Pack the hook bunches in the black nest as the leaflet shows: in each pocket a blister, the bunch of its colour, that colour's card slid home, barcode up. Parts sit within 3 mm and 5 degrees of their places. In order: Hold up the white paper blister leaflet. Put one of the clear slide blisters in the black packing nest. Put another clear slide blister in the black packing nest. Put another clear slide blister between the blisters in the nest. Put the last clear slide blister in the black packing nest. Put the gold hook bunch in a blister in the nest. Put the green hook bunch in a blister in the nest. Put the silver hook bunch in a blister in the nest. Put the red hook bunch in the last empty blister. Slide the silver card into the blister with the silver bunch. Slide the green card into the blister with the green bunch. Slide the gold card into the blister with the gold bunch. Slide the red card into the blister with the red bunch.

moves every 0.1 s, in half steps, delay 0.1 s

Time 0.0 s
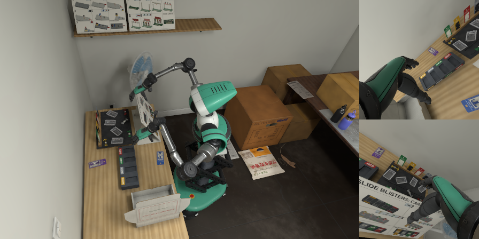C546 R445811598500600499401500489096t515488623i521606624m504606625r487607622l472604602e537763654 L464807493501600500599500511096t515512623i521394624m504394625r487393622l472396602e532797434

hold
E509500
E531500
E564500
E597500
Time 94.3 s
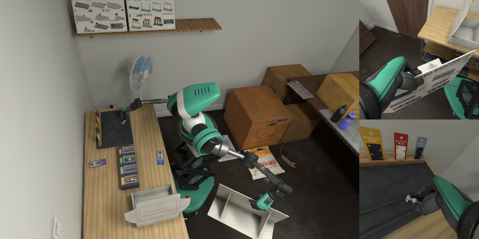C546 R408877610484595473413500550015t515525624i515568626m506543574r490540565l479539559e513851648 L632834412472583548553472580000t515461624i521448626m504448625r488450621l473451609e641825478

R500516500
R500510502
R500506502
hold
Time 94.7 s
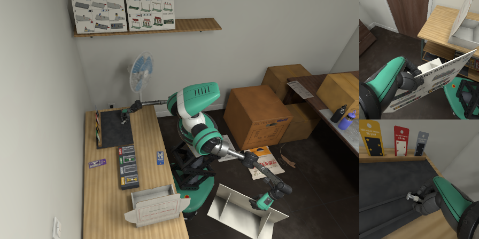C546 R409882609484595473413500550015t515525624i515568626m506543574r490540565l479539559e514852647 L632834412472583548553472580000t515460624i521448626m504448625r487450622l473451609e641825478

hold
Rt500503500i500496500
Rt500505500i500494500
hold
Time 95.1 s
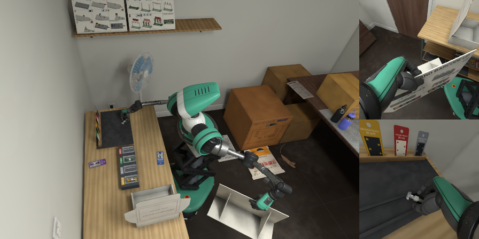C546 R409883610484595473413500550015t515526624i515568626m506543574r490540565l479539559e514852647 L632834412472583548553472580000t515460624i521448626m504448625r487450622l473451609e641825478

Rt501505500i501494500
Rt500504500i501494500
Rt500504500i501494500
Rt500504500i501494500
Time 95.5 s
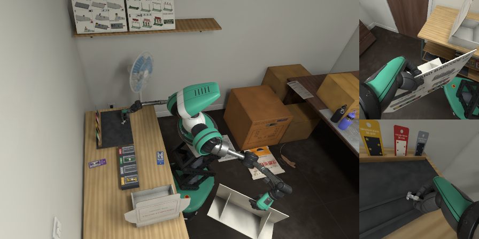C546 R409883610484595473413500550005t515532624i516560626m506543574r490540565l479539559e514852647 L632834412472583548553472580000t515460624i521448626m504448625r487450622l473451609e641825478

Rt500502500i500496499
Rt501506498i501493497m500500498r500501499l500501499
Rt501509497i501491496m500500497r500500497l501500497
Rm500500497l501500497
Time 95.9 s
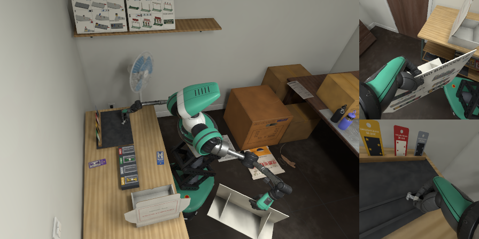C546 R409883610484595473413500550003t515532625i516558626m506543574r491540565l479539559e514852647 L632834412472583548553472580000t515460624i521448626m504448625r487450622l473451609e641825478

Rt501510497i502491497m500500497r500500497l501500497
Rm500500497r499500497l500500498
Rm500500497l500500498
Rm500500497r500500497l500500498
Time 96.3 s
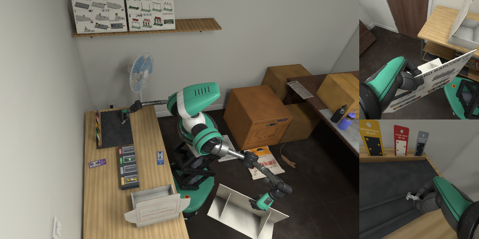C546 R409883610484595473413500550002t515533624i517557625m506544570r490540561l479539555e514852647 L632834412472583548553472580000t515460624i521448626m504448625r487450622l473451609e641825478

R500496500
R500474498500496500500m500500497r500501497l500501498 Lr501504498l499501500
R500448494500488500500e487480513
R503430474498474498500m500500497l500501498e479472519
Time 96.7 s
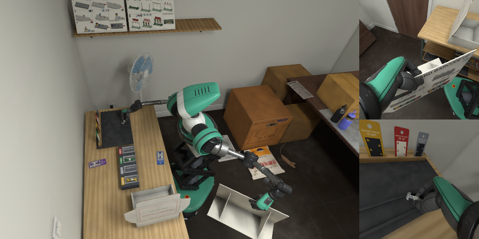C546 R409880609484595473413499549002t515533624i517557625m506544567r490540558l479540553e514852648 L632834412472583548553472580000t515460624i521448626m504448625r487450622l473451609e641825478

R508424448498462498500
R515432419498450498500m500501498r500501499l500501499
R520446395498442498500
R523462383498436498500
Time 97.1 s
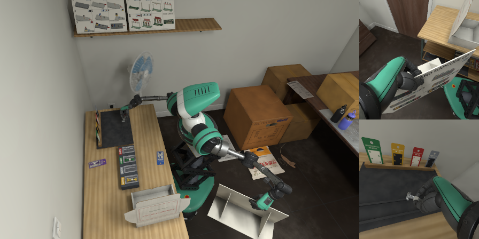C546 R411865598493595469403501523002t515533624i517557625m506544564r490541557l478541551e508846651 L632834412472583548553472580000t515460624i521448626m504448625r487450621l472452609e641825478

R525476379498434498500r499502499l500501500e442456510 Ll501501500
R525486379496434500500
R523492385496436498500
R518496403496446498500
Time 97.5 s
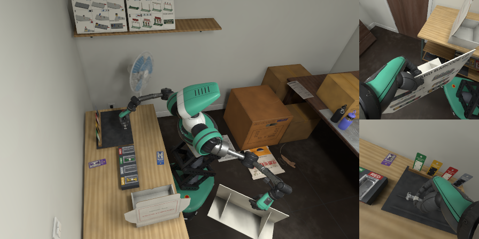C546 R418859572509595470403501475003t515533624i517557625m506545563r490543556l478542551e494837652 L632834412472583548553472580000t515460624i521448626m504448625r487450621l473452609e641825478

R513500422496456500500
R513500434496462500500e453484476
R513500424496458498500e452552446
R518502403496446498500e442586412
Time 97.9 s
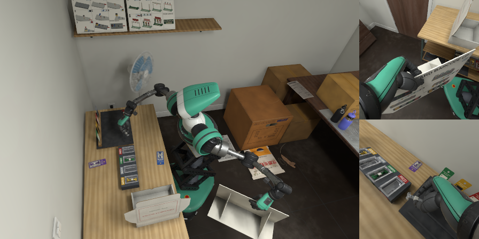C546 R422859554520594474418502443003t515533624i517557625m506545563r489543556l478542551e481826649 L632834412472583548553472580000t515460624i521448626m504448625r487450621l473452609e641825478

R521502385496438498500
R523498379498436500500
R527498377498436500500
R529498375498436500500 Lt503474488m500502499l502501499
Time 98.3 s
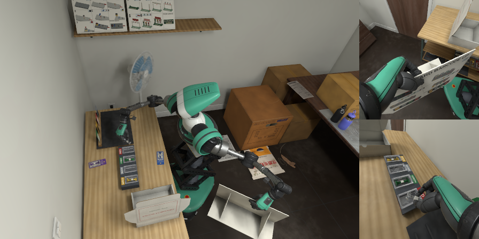C546 R427859532531594484451502413003t515533624i517557625m506545563r489543556l478542551e467842626 L632833412472583548553472580000t515460624i521448626m504448625r487450621l473452609e641825478

R529500373496436500500t502509498
R527500373496438500500
R527504381498446500500
R524508395498456500500
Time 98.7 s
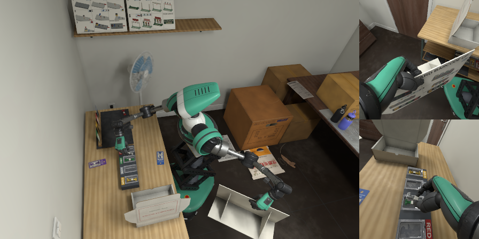C546 R434859504536593500498501400003t516533624i517557625m506545563r489543556l478542551e457843595 L632833412472583548553472580000t515460624i521448626m504448625r488450621l474452609e641825478

R519516419498468500500 Ll499500500
R512524448498482500500
R505522472498492502500
hold
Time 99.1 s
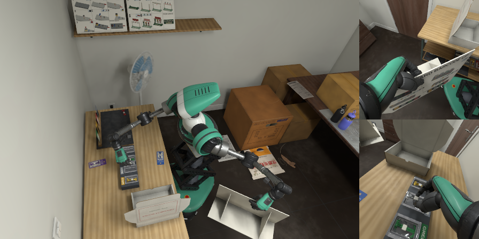C546 R438862487536593509523501403003t516533624i517557625m506545563r489543556l478542551e457838573 L632834411472583548553472580000t515460624i521448626m504448625r487450621l473452609e641825478

hold
R500500502
hold
hold
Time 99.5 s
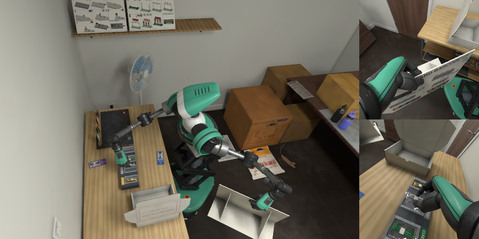C546 R439864485535593509525500403003t516533624i517557625m506545563r489543556l478542551e457838572 L632834412472583548553472580000t515460624i521448626m504448625r487450621l473452609e641825478

hold
hold
R500514502
R500528500
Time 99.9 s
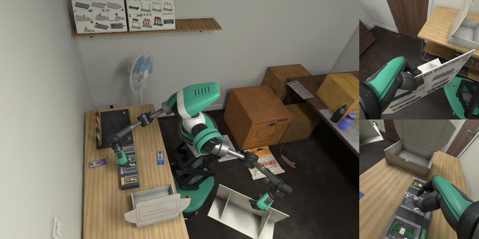C546 R439864485535593509524500403003t516533624i517557625m506545563r489543556l478542551e457838572 L632834412472583548553472580000t515460624i521448626m504448625r487450621l473452609e641825478

R500534500500498498500
R500532500
R500526500
R500518500 Lr500503499l501501499
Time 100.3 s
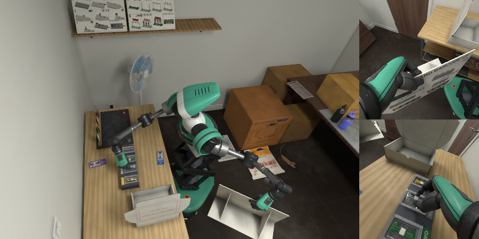C546 R439871485536593509525500403003t516533624i517557625m506545563r489543556l478542551e459840571 L632834412472583548553472580000t515460624i521448626m504448625r487450621l473452609e641825478

R502512500
R502508502t502508498i500494498
Rt501503499i500498499
Rt500499500i500501500
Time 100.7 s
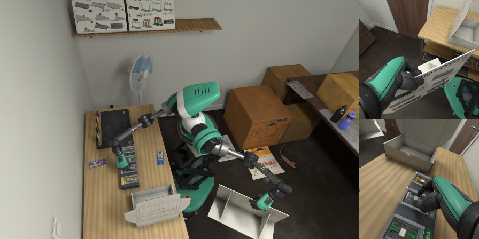C546 R439874485535593509525500403003t516533625i517557625m506545563r489543556l478542551e459841572 L632834412472583548553472580000t515460624i521448626m504448625r487450622l473452608e641825478

Rt499498500
Rt499498500i500501500
Rt500498500i500502500
hold
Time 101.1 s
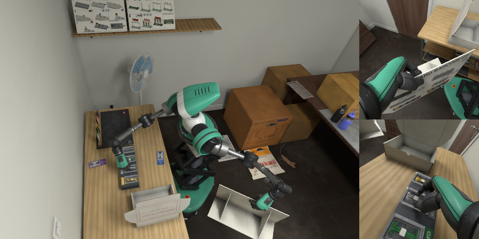C546 R439874485535593509525500403005t516531625i517559626m506545563r489543556l478542551e459841572 L632834412472583548553472580000t515460624i521448626m504448625r487450622l473452608e641825478

Rt500499500i500502500m500500502r500499502l500499501
Rt499501500i499502500m500497504r501496503l501498505 Lr501504498
Rm500499507r500498506 Ll499500500
Rm500500504r500499504l501497504
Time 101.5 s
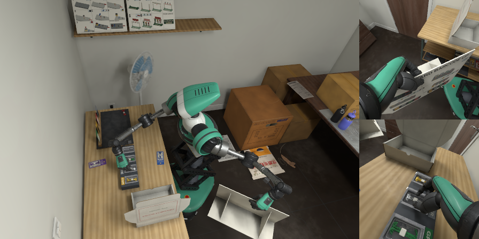C546 R439874485535593509525500403008t516530625i516562626m506544565r490541557l478541553e459841572 L632834412472583548553472580000t515460624i521448626m504448625r487450622l473452608e641825478

Rm500500503l501499503
Rm500500502r500500502l500500502
R500496500m500500502r500500502
R498478504500502502500m500500502r500500502
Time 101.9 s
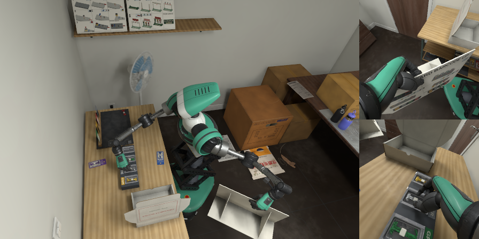C546 R439874485535593509525500403006t515531625i516562626m507543570r490540562l479539557e459841572 L632834412472583548553472580000t515460624i521448626m504448625r487450621l472452608e641825478

R497458514500504502500m500500502r500500502
R494458546502510504500m500500502r500500502l501500501
R489470580504518506500
R486484607504524508500m500501502r500500501e497516616
